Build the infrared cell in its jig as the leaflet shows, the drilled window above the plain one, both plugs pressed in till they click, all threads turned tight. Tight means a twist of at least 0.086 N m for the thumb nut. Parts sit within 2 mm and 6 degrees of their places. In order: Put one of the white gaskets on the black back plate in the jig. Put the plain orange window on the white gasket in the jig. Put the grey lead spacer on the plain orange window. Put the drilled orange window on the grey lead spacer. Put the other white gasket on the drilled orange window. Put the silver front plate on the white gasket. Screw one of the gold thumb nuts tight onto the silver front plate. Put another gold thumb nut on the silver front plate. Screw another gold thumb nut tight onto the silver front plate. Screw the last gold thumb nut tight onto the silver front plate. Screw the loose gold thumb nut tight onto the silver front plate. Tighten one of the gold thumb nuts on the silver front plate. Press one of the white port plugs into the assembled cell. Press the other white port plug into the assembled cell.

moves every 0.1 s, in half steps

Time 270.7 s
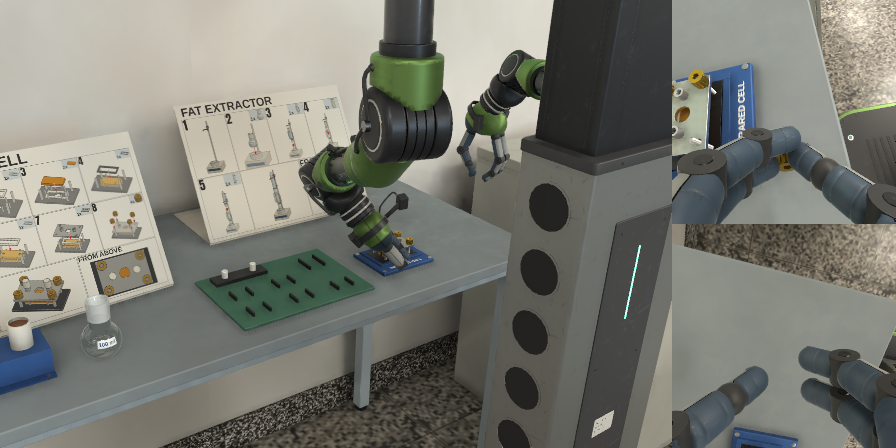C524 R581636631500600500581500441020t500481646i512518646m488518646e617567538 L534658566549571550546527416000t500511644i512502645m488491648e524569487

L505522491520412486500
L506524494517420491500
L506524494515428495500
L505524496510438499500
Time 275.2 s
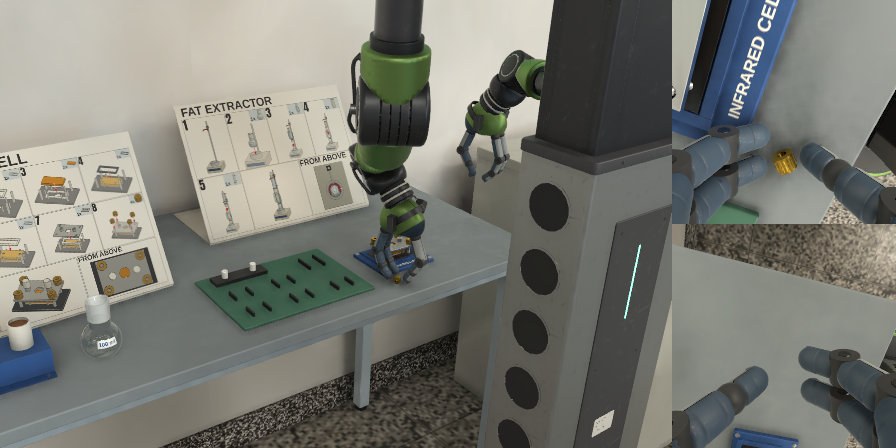C524 R581636631500600500581500441020t500481646i512518646m488518646e617567538 L534667569501600504578501437019t500519645i512483646m488482647e521569503

hold
L501504498t500496500i500502501m500505500
Li500503501
Lt500496500i500503501m500505500
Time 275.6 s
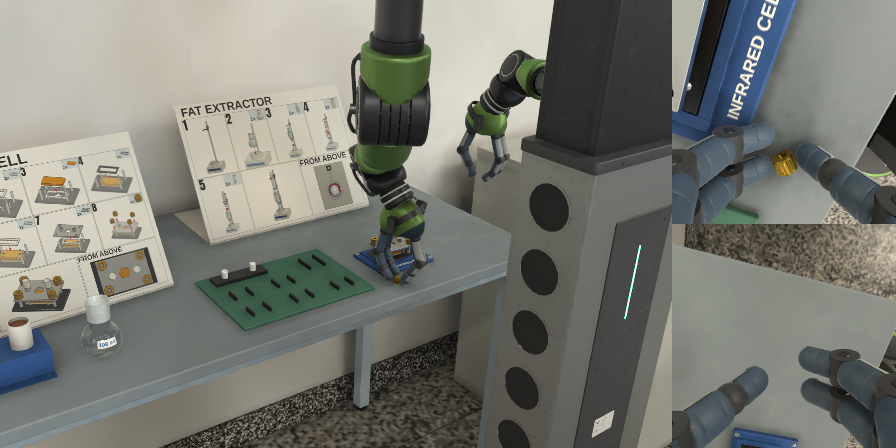C524 R581636631500600500581500441020t500481646i512518646m488518646e617567538 L534667569501600504578502437013t500516645i512485646m488486647e521569503

Lt500496500i500504500m500505500
Lt500496500i500505500m500505500
Lt500496500i500505500m500505500
Lt500501500i500505500m500500499
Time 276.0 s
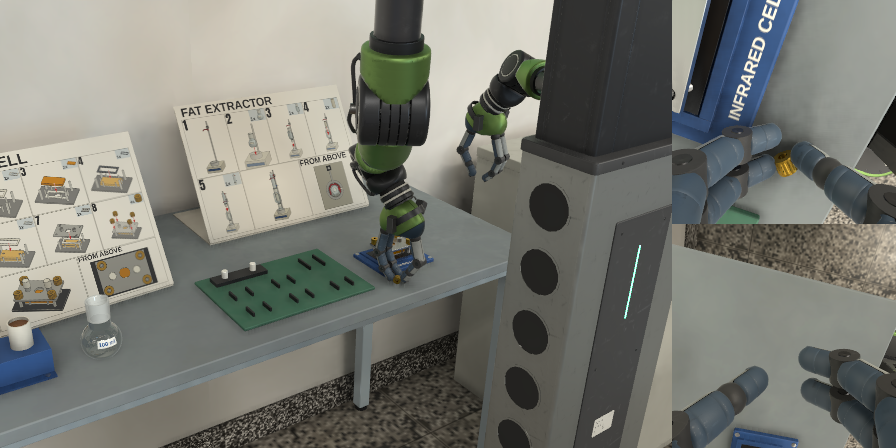C524 R581636631500600500581500441020t500481646i512518646m488518646e617567538 L534667570501600504578502437007t500513646i512490647m488488647e521569503

Li500505500m500500499
Lt500499500i500503500m500502499
Lt500495499i500501499m500505499
Lt500492498i500503498m500507498
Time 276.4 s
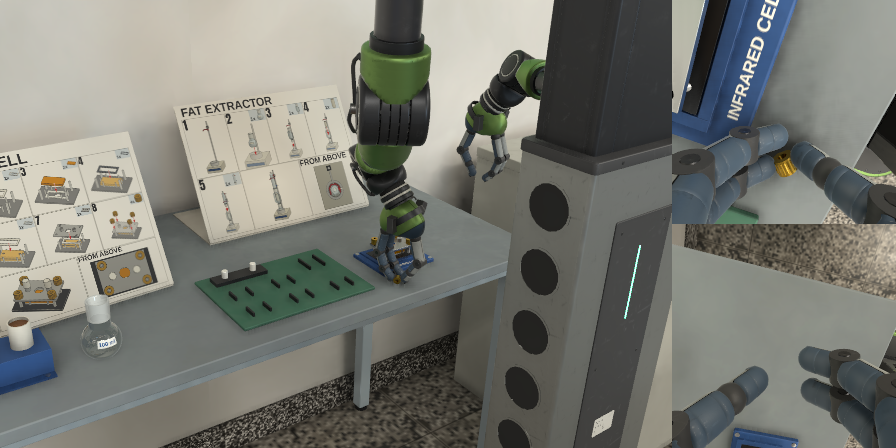C524 R581636631500600500581500441020t500481646i512518646m488518646e617567538 L534667569501600504578501437005t500512645i512494646m488488647e521569503

Lt500491496i500504497m500509497
hold
Lt500493497
Li500501500
hold
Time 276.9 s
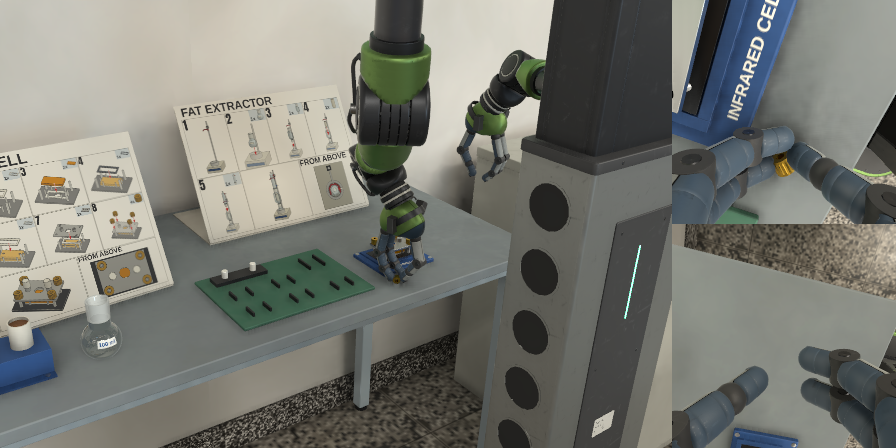C524 R581636631500600500581500441020t500481646i512518646m488518646e617567538 L534667569501600504578501437001t500511645i512498644m488488647e521569503

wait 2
L499500497
L499498497
L499494497503500499500
L500492496515500498500m500510497
L500490493532500493500
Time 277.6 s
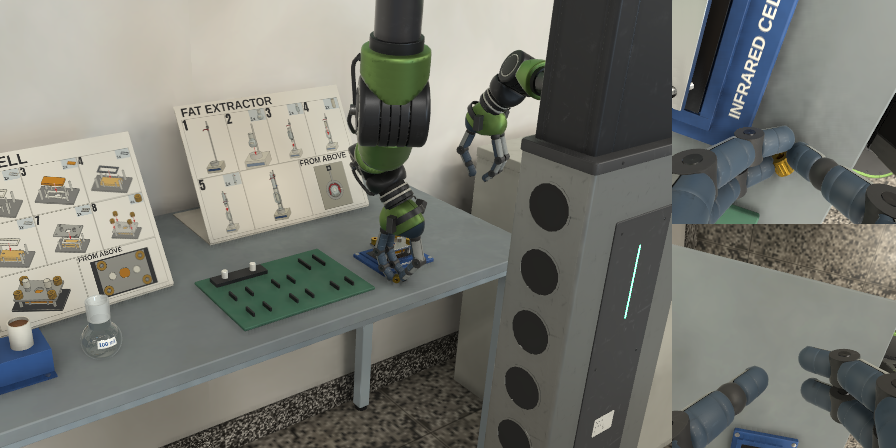C524 R581636631500600500581500441020t500481646i512518646m488518646e617567538 L534667570502600506578503437001t500510645i512498644m488488647e521569501

L500492488553500490500
L499492486572500485500
L498496485582500484500t500494498m500511495
L498498485587500482500
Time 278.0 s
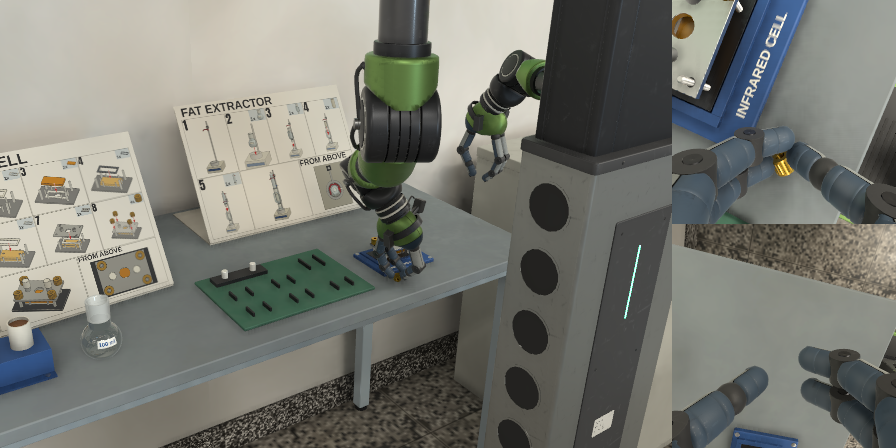C524 R581636631500600500581500441020t500481646i512518646m488518646e617567538 L534666569508593535579516440001t500510645i512498644m488488648e522568482

L497502486586500484500
L497504486579498484500
L496504491556498492500
L496502495
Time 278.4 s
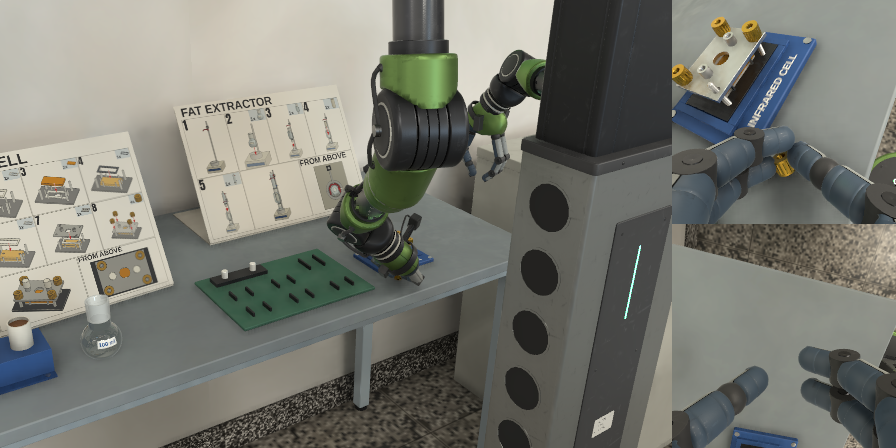C524 R581636631500600500581500441020t500481646i512518646m488518646e617567538 L534665567517565574581533452001t500511645i512498644m488488647e527566472

hold
hold
hold
L501502498
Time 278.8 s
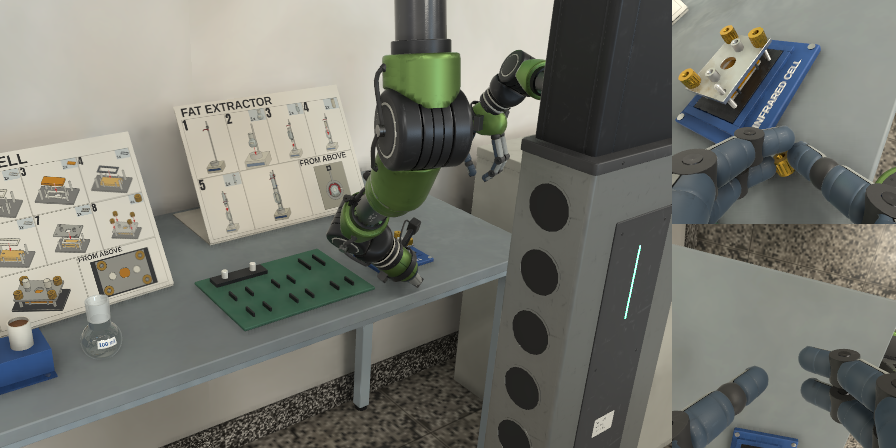C524 R581636631500600500581500441020t500481646i512518646m488518646e617567538 L534665567517559579582537456001t500511645i512498644m488488647e528566472

L501504498
L499506497
L500504496
L500504493
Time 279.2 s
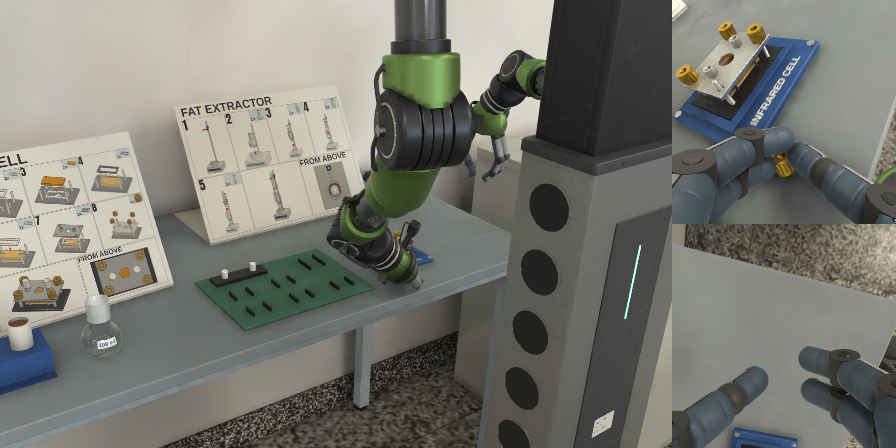C524 R581636631500600500581500441020t500481646i512518646m488518646e617567538 L534666567517559579582537456001t500511645i512498644m488488647e528566472

L500504493
L500504493
Lt500495498m500508497
Lt500498499m500503499
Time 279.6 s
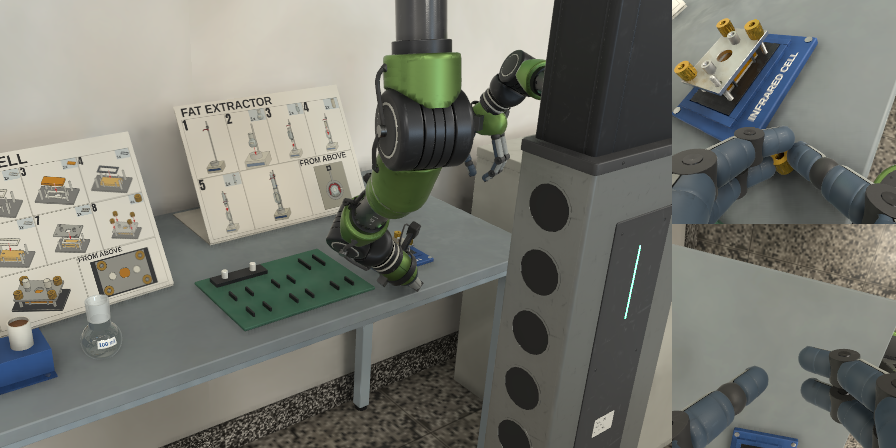C524 R581636631500600500581500441020t500481646i512518646m488518646e617567538 L534667566517559579582537456001t500511645i512498644m488488647e528566472

Lt500501500i500499500m500499500
Lt500502500i500497500m500498500
Lt500504500i500496500m500497500
Lt500505500i500495500m500496500
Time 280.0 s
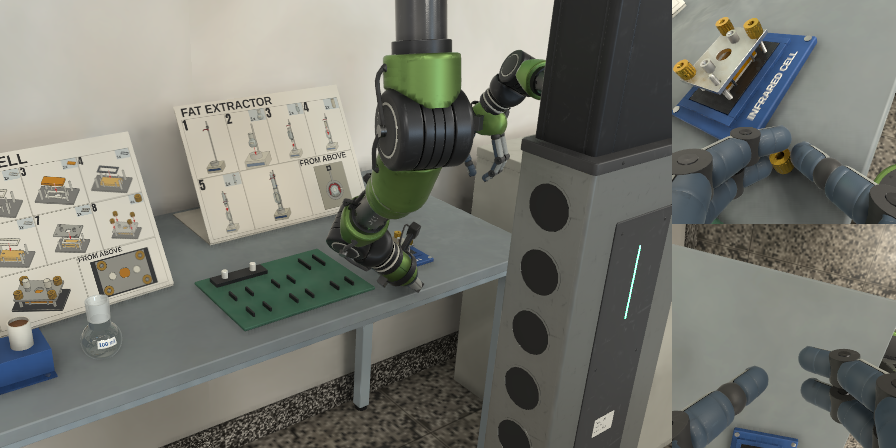C524 R581636631500600500581500441020t500481646i512518646m488518646e617567538 L534667566517559579582537455006t500514645i512495644m488485647e528566472

Lt500508500i500489501m500494499
Lt500508500i500489502m500497499
Lt500508501i500490502
Lt500507501
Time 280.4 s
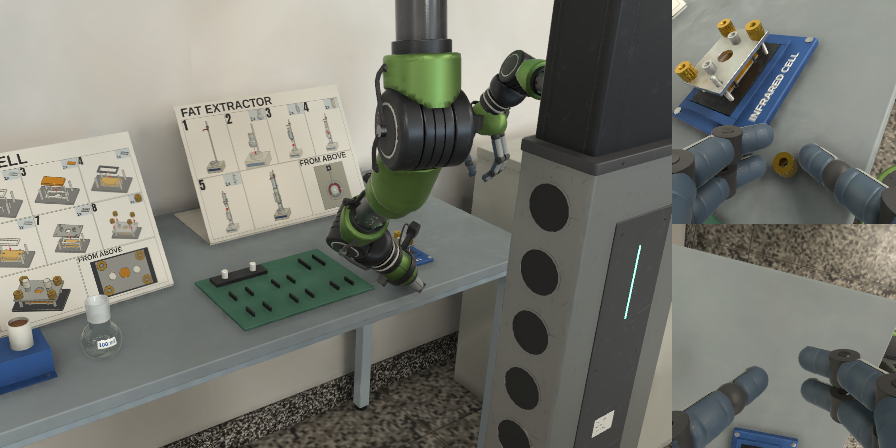C524 R581636631500600500581500441020t500481646i512518646m488518646e617567538 L534667566517559579582537456018t500518644i512485646m488481646e528566472

Lt500507502i500497501
Lt500507502
L501502498498500499500t500503502
L503496499489500503500t500500501i500502500m500502500
L502490501474500505500t500496499i500505499m500504499
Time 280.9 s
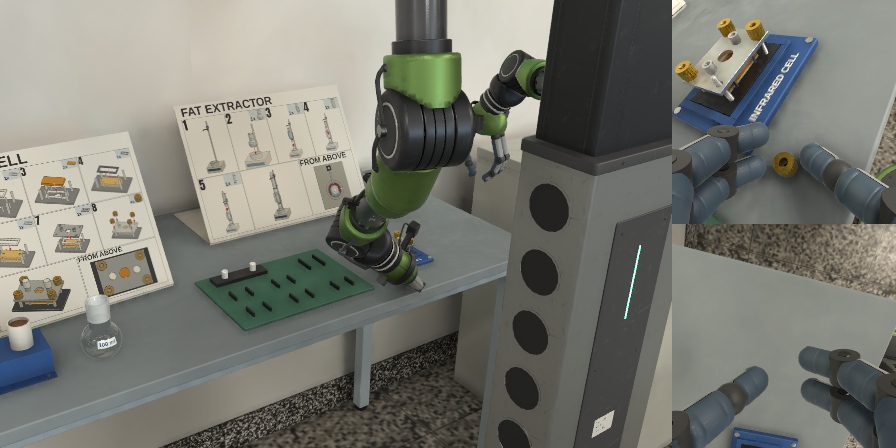C524 R581636631500600500581500441020t500481646i512518646m488518646e617567538 L534666566517559579582536455020t500519645i512482646m488482646e528566472

L503482507453502509500t500494498i500506498m500506498
L503478511434500514500t500501501i500498501m500499501
L501476514417500518500i500496501m500497501
L501478514408500522500
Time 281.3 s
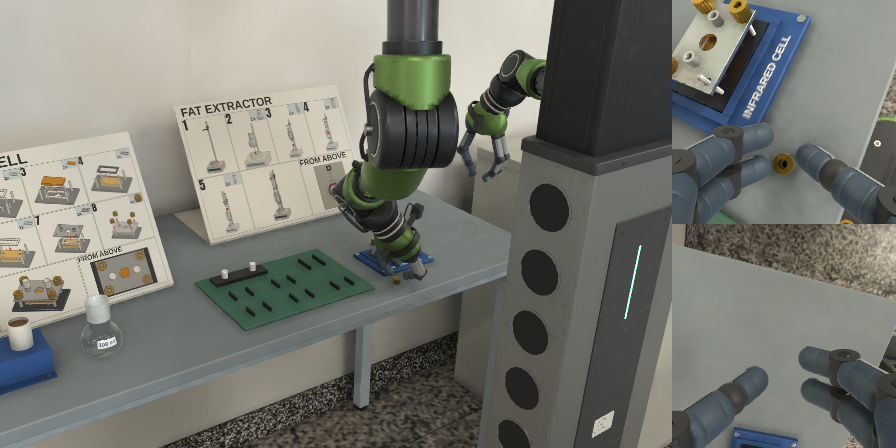C524 R581636631500600500581500441020t500481646i512518646m488518646e617567538 L534664567512584553579524444017t500518645i512484646m488484646e524567475

L498482511405500523500
L498490503409500520500
L498494499435500515500
L499496497465500507500
